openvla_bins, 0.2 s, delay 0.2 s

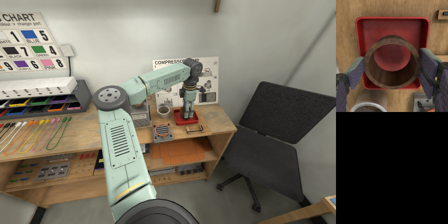R 105 -11 725, 0 74 67, 15 67 -73, 75. Base. Head -11 42. Camera 554, 0 -74 -67

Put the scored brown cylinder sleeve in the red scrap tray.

128 130 130 128 128 128 140 128 128 128 128 128
